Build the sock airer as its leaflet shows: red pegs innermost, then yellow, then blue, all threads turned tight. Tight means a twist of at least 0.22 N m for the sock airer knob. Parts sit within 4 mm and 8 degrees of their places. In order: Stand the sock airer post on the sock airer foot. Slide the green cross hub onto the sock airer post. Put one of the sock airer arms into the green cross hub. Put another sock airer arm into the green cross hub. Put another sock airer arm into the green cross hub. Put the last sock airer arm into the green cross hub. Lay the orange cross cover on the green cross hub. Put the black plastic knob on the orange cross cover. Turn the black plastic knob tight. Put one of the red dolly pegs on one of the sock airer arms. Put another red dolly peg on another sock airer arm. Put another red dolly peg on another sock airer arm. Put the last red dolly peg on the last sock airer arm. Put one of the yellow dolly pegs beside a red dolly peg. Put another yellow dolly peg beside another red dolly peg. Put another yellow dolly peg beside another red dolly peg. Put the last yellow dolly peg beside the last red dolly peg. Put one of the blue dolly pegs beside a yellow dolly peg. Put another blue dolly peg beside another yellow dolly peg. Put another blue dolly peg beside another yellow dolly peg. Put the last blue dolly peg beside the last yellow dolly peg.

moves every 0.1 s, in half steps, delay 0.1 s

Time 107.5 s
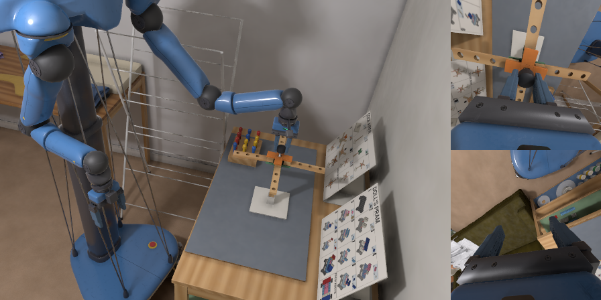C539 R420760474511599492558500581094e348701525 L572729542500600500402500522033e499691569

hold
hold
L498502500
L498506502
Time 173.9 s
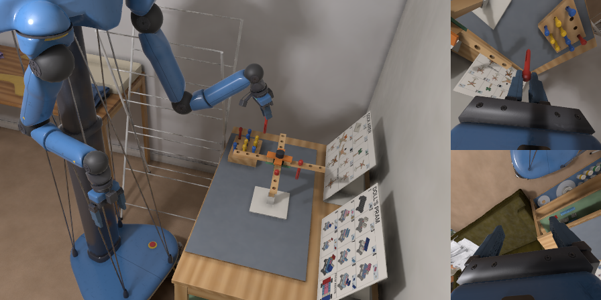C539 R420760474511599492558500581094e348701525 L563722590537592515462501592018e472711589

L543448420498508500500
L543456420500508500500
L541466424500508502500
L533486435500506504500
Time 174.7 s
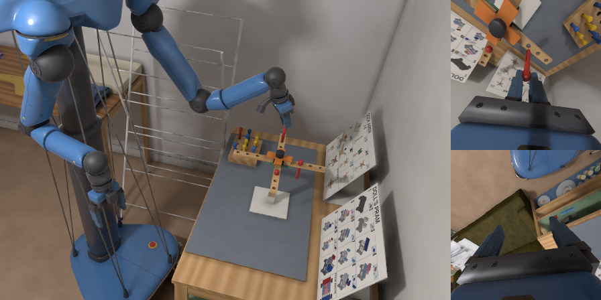C539 R420760474511599492558500581094e348701525 L577714563535593511470499596018e491699576

L500516500
L498510500
L498506500
L500502500
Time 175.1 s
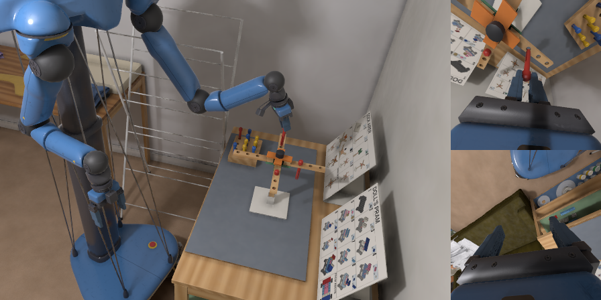C539 R420760474511599492558500581094e348701525 L577717563535593511471500596018e489701576

hold
hold
L500504500
L498508500498500498500
L498512500
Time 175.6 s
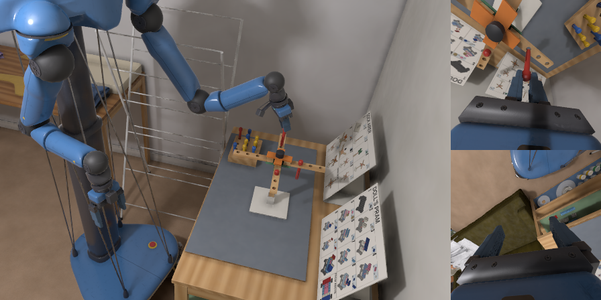C539 R420760474511599492558500581094e348701525 L577717563535593511470500596018e489701576

L500514502
L502520508498500500500
L502526512496500500500
L500546508
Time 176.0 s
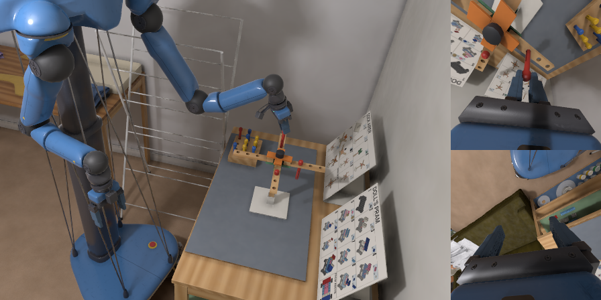C539 R420760474511599492558500581094e348701525 L577721564536593510470501596018e487702577

L498568504
L498578502
L500580500
L500570500
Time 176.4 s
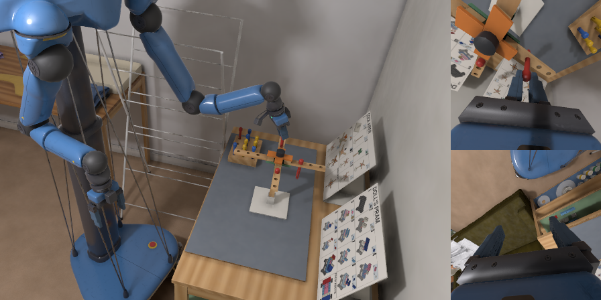C539 R419760474511599492558500581094e348701525 L577729565537592509470503595018e484704579

L500554500
L498534500
L498520500
hold
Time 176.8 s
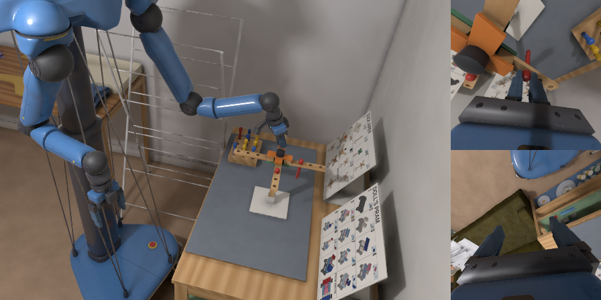C539 R420760474511599492558500581094e348701525 L577740564537593509470503595018e481706580

hold
L498504494502500502500
L498494490504500502512
L500494492
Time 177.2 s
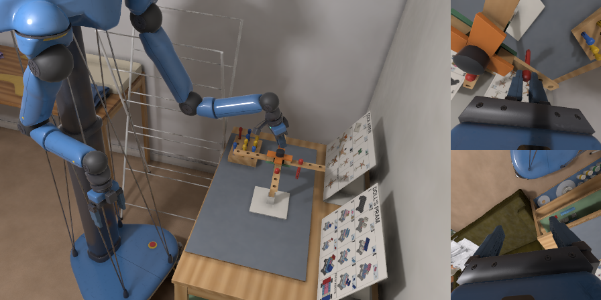C539 R420760474511599492558500581094e348701525 L577740564537592509470502595018e481706579

hold
hold
hold
hold
